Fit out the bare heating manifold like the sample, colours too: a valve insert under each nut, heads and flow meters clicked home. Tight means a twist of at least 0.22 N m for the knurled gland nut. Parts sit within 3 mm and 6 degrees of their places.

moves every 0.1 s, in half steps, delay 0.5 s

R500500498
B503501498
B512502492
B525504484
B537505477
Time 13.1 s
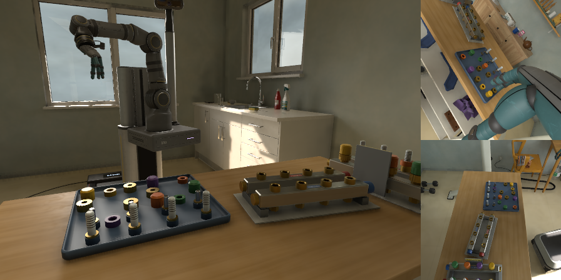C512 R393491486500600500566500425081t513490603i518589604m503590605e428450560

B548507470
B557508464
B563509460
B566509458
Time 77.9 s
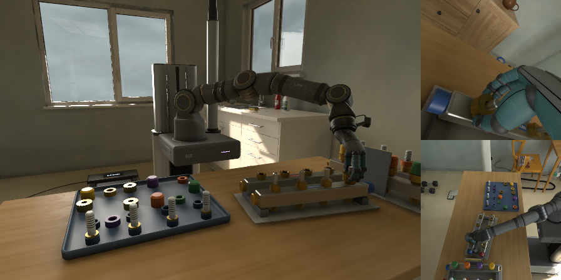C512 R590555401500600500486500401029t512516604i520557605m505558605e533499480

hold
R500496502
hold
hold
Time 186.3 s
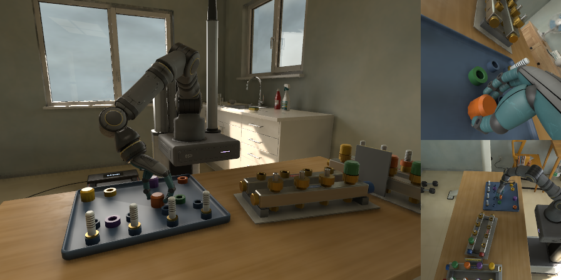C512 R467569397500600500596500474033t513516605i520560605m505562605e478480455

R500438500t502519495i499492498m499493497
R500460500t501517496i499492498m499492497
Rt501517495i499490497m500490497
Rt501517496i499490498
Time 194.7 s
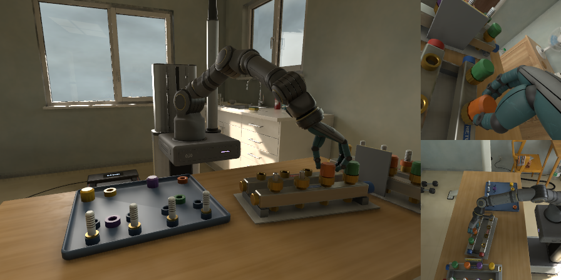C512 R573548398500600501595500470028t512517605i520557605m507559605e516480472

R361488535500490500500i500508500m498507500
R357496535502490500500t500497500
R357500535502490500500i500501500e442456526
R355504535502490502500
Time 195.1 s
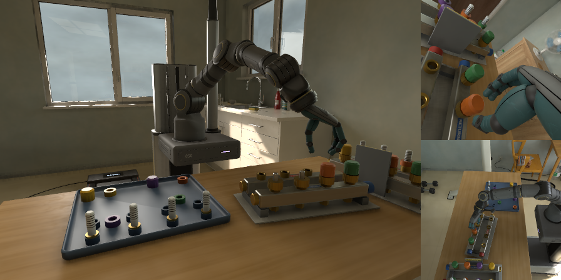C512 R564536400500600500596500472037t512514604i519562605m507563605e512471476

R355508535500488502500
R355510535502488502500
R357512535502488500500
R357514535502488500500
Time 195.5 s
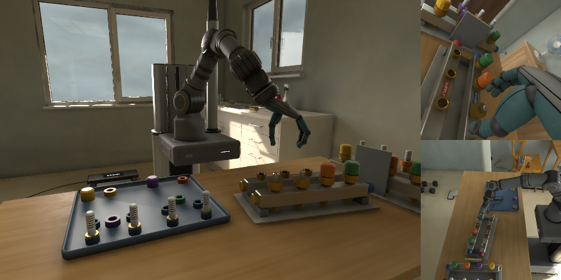C512 R545535405501600499597499476050t512507604i520570605m506570605e504464480

R359518535500488502500
R359522535500488502500
R359526535500488502500
R361528535502488500500e479508476
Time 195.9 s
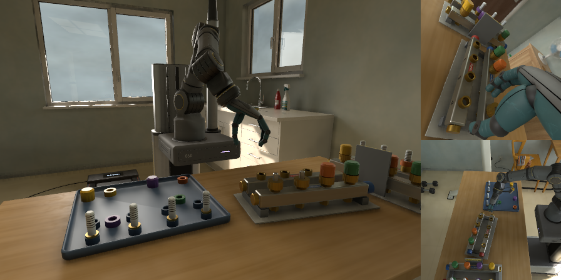C512 R522536411500600500598500482050t512507604i520570605m506570605e495458484

R361534535502488500500
R365540532502490500500
R369550532500490502500
R372560530500490502500
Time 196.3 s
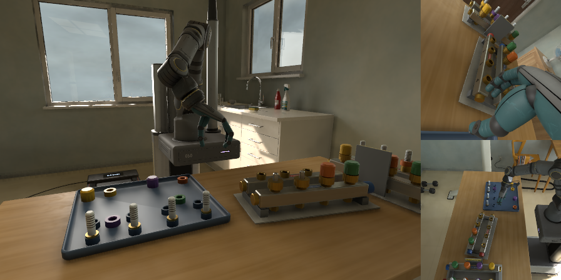C512 R499539416500600499599500489050t512507604i520570605m506570605e488456484

R388572528500490502500
R406582524
R435580517500494500500
R461568510e487540451
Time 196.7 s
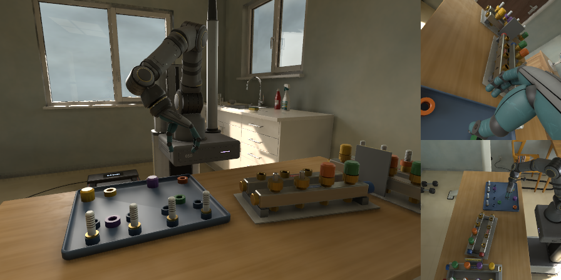C512 R477544422501600500600499495050t512507604i520570605m506570605e484458480

R482544504e495528470
R494522501500498502500
hold
hold
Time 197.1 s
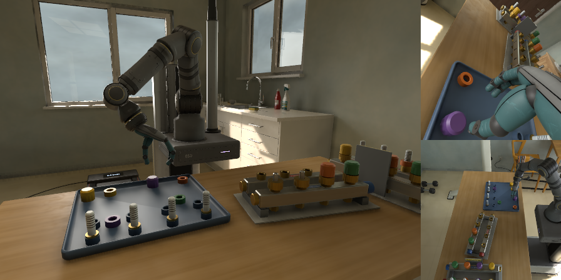C512 R458558427500600500600500500050t512507604i520570605m506570605e478465467

R500500500
hold
hold
hold
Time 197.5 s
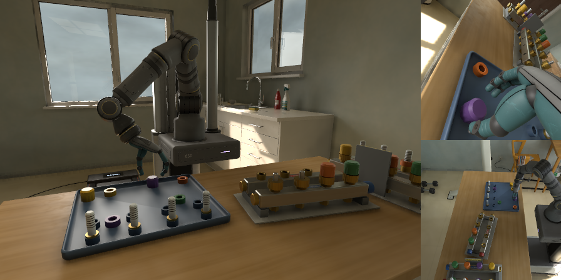C512 R456563427500600500600500501050t512507604i520570605m506570605e477469464

R502500500
hold
hold
R502522500t501505500i500494500m500495500
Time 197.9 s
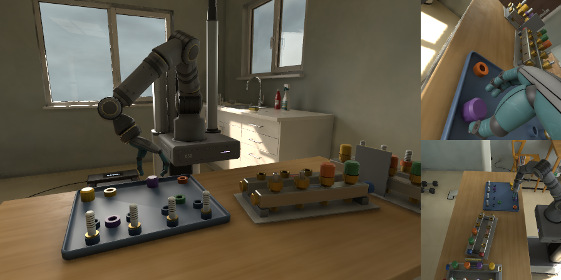C512 R456563427500600500600500502050t512507604i520570605m506570605e477469464

R502540500
R500540500t500505500
Rt500505500i500495500m500495500
Rt500504500i500496500
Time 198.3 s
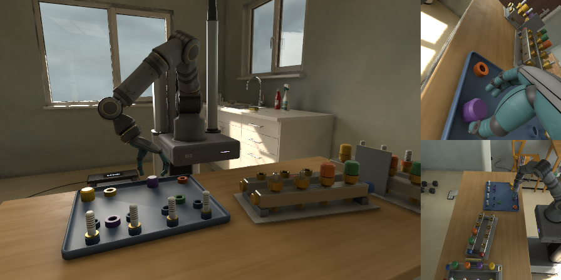C512 R456563427500600500600500502050t512507604i520570605m506570605e477469464

Rt500504500i500496500m500496500
Rt500504500i500496500m500496500
Rt500504500i500496500m500496500
Rt500504500i500496500m500496500
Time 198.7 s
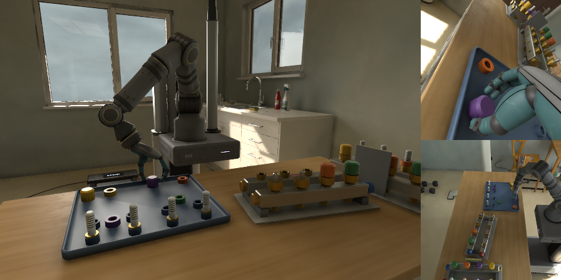C512 R456568427500600500600500502041t513512604i520565605m506566605e477471462

R500494500t500499500i500501500m500496500
R500466500t500505499i500499500m500499500
R500438500t501512498i500496499m500497499
R500438500t501519495i499492498m500494497
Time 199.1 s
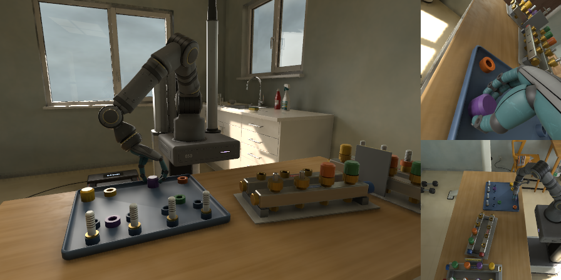C512 R456569427500600500600500502032t513516605i520560605m505561605e476471461

R502460500i499492498m499492497
Rt501517496i499490498m499490497
hold
hold
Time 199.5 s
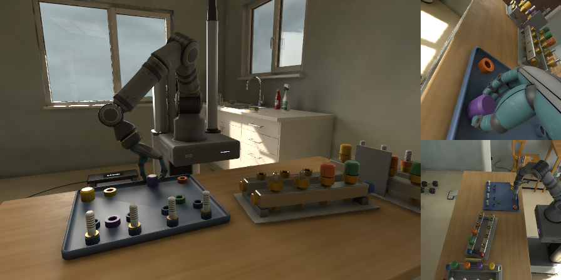C512 R456566427500600500600500501030t513516605i520559605m506559605e477471462

hold
R525482491500502500500
R554464480500506500500
R589450468500508500500e538468540
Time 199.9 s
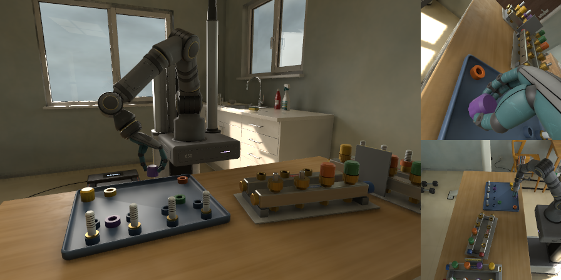C512 R456560428500600500600500502027t513519604i520558605m505559605e477467466

R613448462500512500500
R628452456500512498500
R636458454500514498500
R640464453500516498500
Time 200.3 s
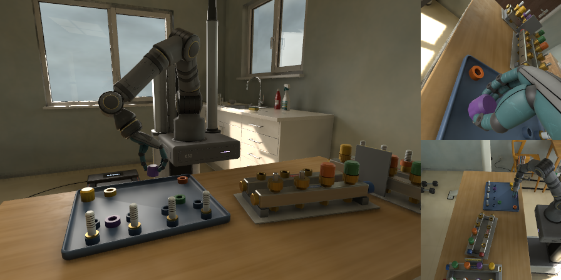C512 R458559427500600500600500501027t513518604i520557605m505559605e477467466

R640468453500516500500
R642470453500516500500
R642474453500516500500
R642476453500518498500e543508508
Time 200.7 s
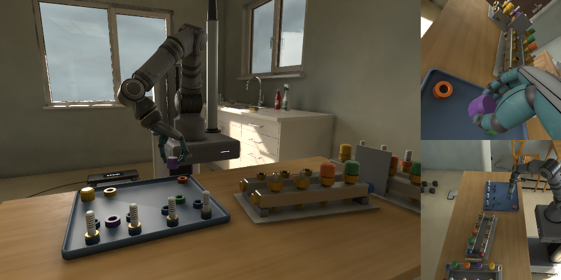C512 R478550420500600500600500494027t513518604i520557605m505559605e485460475

R642478453500518498500e547514503
R642480453500516498500e550520497
R642484453498516498500e552524493
R642486451498516498500
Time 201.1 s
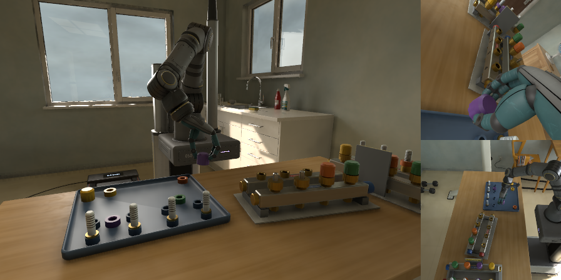C512 R501545412499600500599501485027t513518604i520557605m505559605e490459479

R640490451498516498500
R636494454500514500500
R628500456500512500500
R603506465
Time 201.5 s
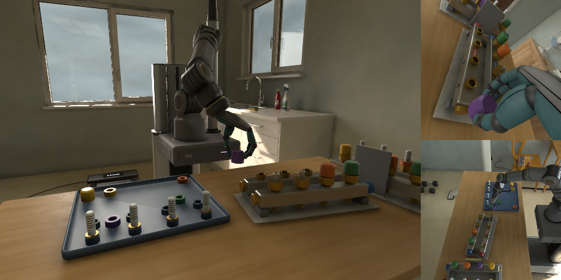C512 R524542405500600501597501476027t513518604i520557605m505559605e498462478

R576512474498506498500
R543512483
hold
hold
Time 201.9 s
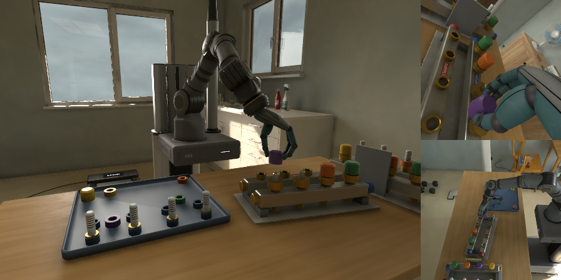C512 R546541397499600501595501468027t513518604i520557605m505559605e507469475

hold
hold
hold
hold
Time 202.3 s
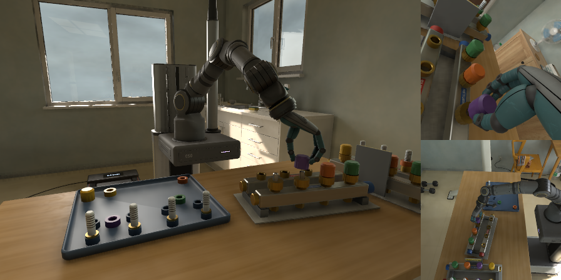C512 R556542394500600500594500466027t513518604i520557605m505559605e511473473

hold
R496498498
hold
hold
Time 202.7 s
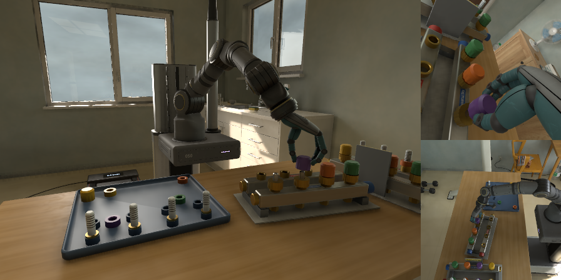C512 R556543394500600500594500466027t513518604i520557605m505559605e511474472

hold
hold
R500504502
R500510502
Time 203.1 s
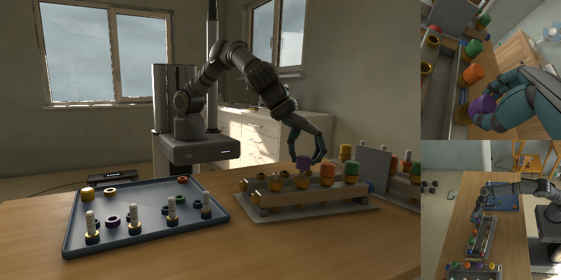C512 R556542394500600500594500466027t513518604i520557605m505559605e511474472

R500516502
R498520500
R498520500
R498518500
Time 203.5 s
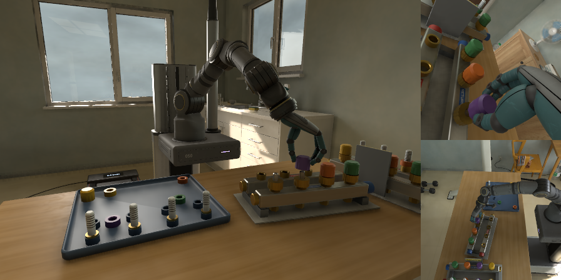C512 R556543394500600500594500466027t513518604i520557605m505559605e511474472

R500516500
R500514500
R500510500
hold
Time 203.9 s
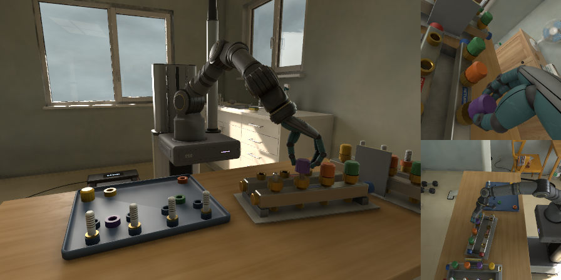C512 R556545394500600500594500466027t513518604i520557605m505559605e511474472

hold
R498512498t502522494i498489497m500489496
R498520498t504534486i497483494m500483492
R498530498t505541481i497479492m500480490
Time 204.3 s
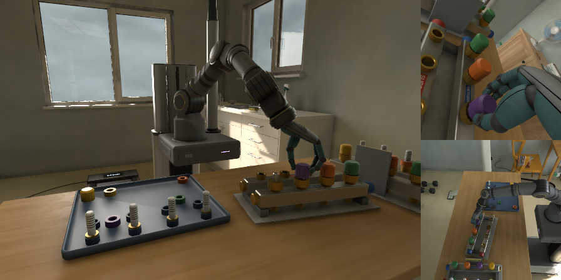C512 R556548394500600500594500466027t513518604i520557605m505559605e511475472

R498538500t505542480m499479491
R498538498t505542479m499480491
Rm498480492
hold
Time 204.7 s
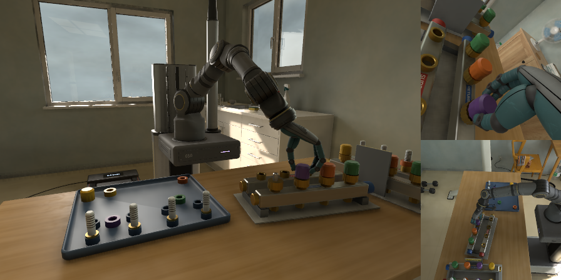C512 R556548394501600500594499466026t513518604i520557605m505558605e511475471

R498534498
hold
hold
R498518496
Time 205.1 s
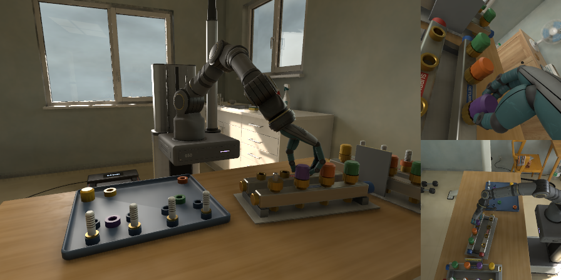C512 R556549394502600499594498466025t513519604i520556605m506558604e511476471

R498506496
R498498496e507500505
R498494496
hold
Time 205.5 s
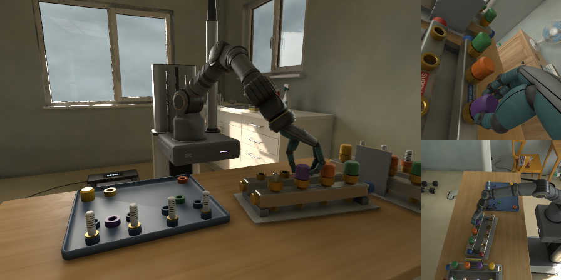C512 R556549394501600499594498466024t512520604i520556604m503558604e511476471

hold
hold
R498496498
hold
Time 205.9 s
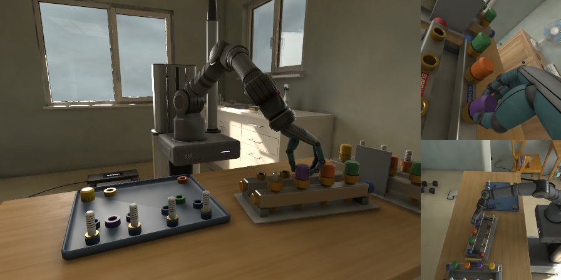C512 R556549394500600500594499466025t514520604i520556605m503558604e512476471

hold
hold
Rt501523493i499489497m501490496
R498488496t500499500i500499500m500499500
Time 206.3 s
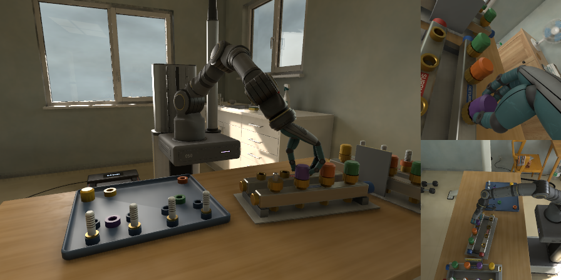C512 R556549394500600500594500466025t514520604i520556605m503557604e512475472

R498462496i500501500m500501500
R492434499t500499500i499502500m500501500
R460422502500504500500t500499500i499502500m500502500
R422434506500506500500t500496500i500504500m500505500
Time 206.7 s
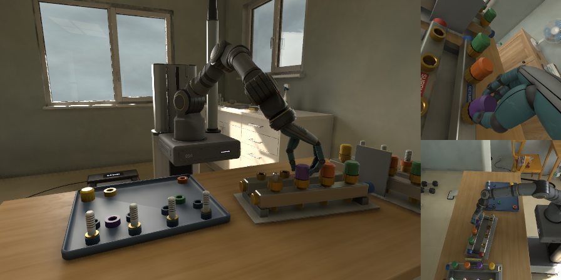C512 R556548394500600500594500466025t514520604i520556605m503558605e512475472

R384456508502510500500t499492500i500510500m501511500
R360474511502512500500t499491500i500511500m502512500
R350488512502512502500m502507500e450458521
R348496512500514502500e452466519
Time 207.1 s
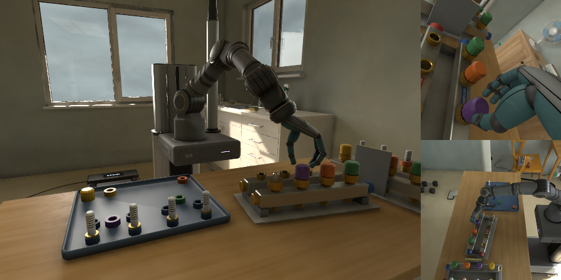C512 R555541394500600499594500465029t514517605i520558605m503559605e510473473

R348500510500514502500e455472515
R348502510500516500500e455478511
R348504510502516500500
R348506512502516500500
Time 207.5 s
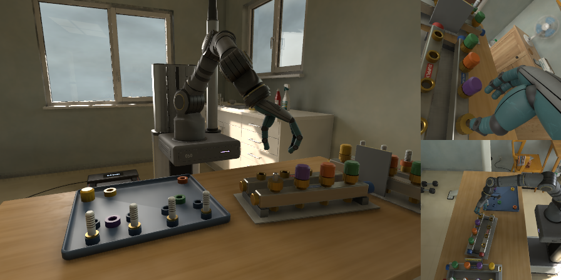C512 R535535395501600500592499460048t513509605i520569605m504570605e502464477

R350508512502516500500
R350510512500516502500
R350512510500518502500
R350514510500518502500m501500500
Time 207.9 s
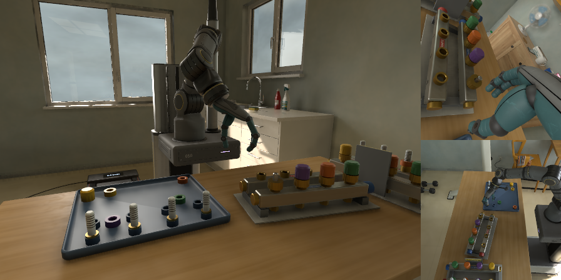C512 R510535397500600500588499452050t513508605i520570605m505571605e495460479

R350518510500518500500e468514467
R350522510500516500500
R350526510500516500500t500501500
R350528510500516502500
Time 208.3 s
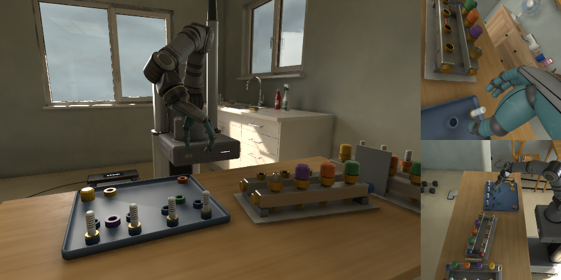C512 R489536399500600500584500445050t513508605i520570605m505571605e489459479

R352534512500516502500
R354538511500516502500
R358548511500516500500e436552446
R362556510500514500500e430560447
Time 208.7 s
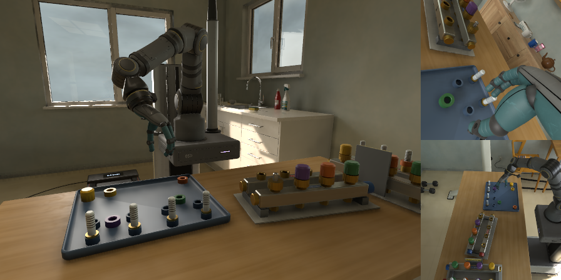C512 R465539400500600500578500437050t513507605i520570605m506571605e484461474

R376570509500514500500e429566453
R394580507500512500500e432568461
R426580506
R454568503500506502500
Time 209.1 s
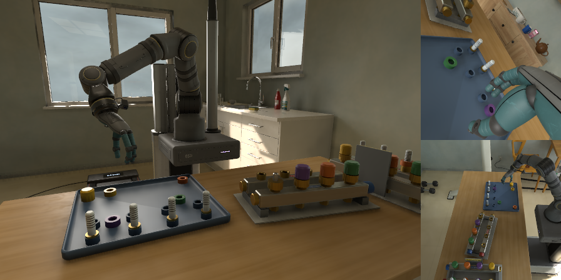C512 R441545402500600500572500431050t513508605i520570605m506571605e475466467

R480544502
R492522501
hold
hold
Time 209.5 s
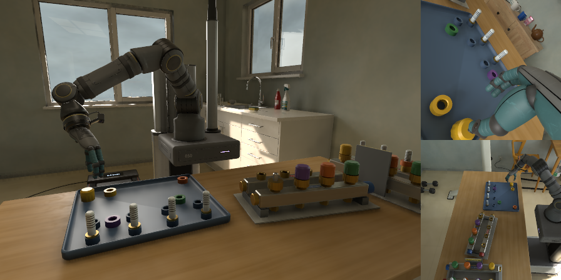C512 R420557404501600500567500425050t513508605i520570605m506571605e462479457

hold
hold
hold
R502500500
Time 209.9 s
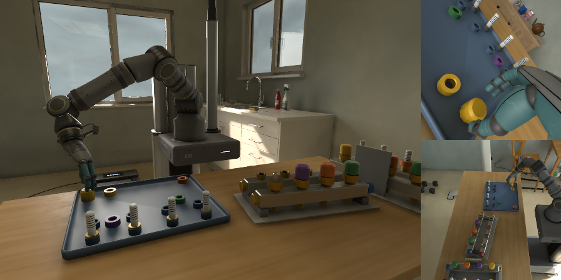C512 R418563404500600500566500425050t513508605i520570605m506571605e459482456

R504500500
hold
hold
hold
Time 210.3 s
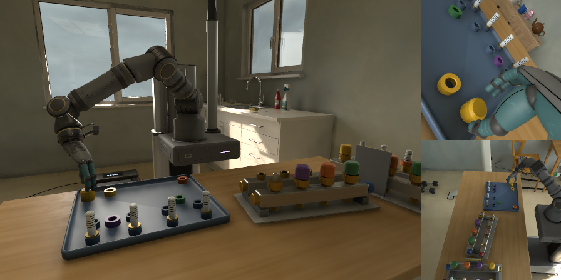C512 R418563404500600500566500424050t513508605i520570605m506571605e459482456

R502520498t500503500i500497500m500498500
R502538498t500505500i500495500m500495500
R500540500
R500524500t500504500i500495500m500495500
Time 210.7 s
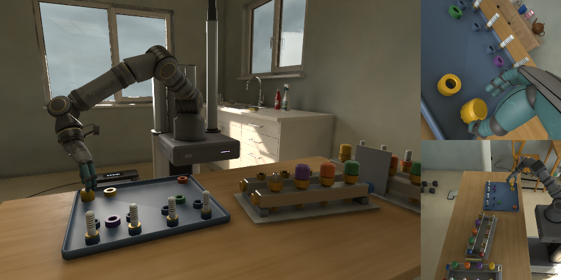C512 R418563404500600500566500424050t513508605i520570605m506571605e460482456

R500508500t500504500i500495500m500495500
Rt500504500i500495500m500495500
Rt499504500i500495500m500496500
Rt499504500i500495500m500496500
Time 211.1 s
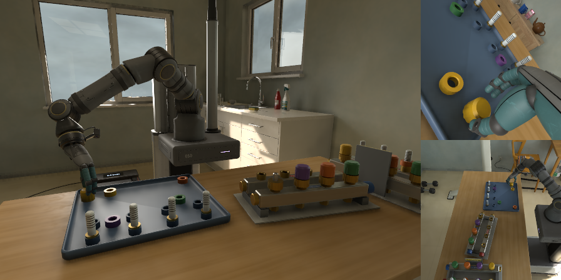C512 R418567404500600500566500424044t513511605i520567605m506568605e459483455

Rt500505500i500495500m500496500
R500494500t500500499i500495500m500496500
R500464500t500505499i500499500m500499500
R500436500t501512498i500496499m499497499
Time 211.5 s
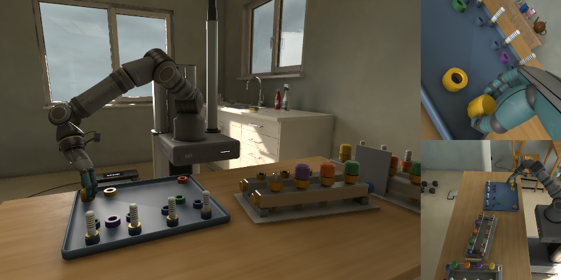C512 R418569404500600500566500424034t513515605i520561605m506562605e459484455

R502438500t502520496i499494498m499494498
R500460500i499492497m499493497
Rt501518495i499490497m500490497
Ri499489497
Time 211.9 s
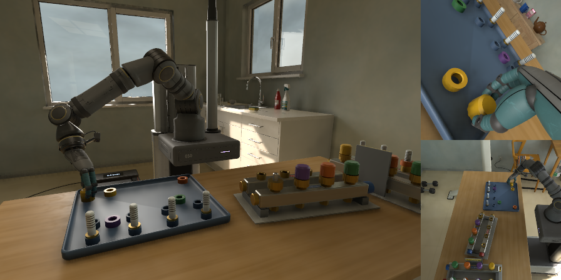C512 R418568404500600500566500424030t512516605i520557606m506559605e459484455

hold
Rm500491497
R514490499
R538472496
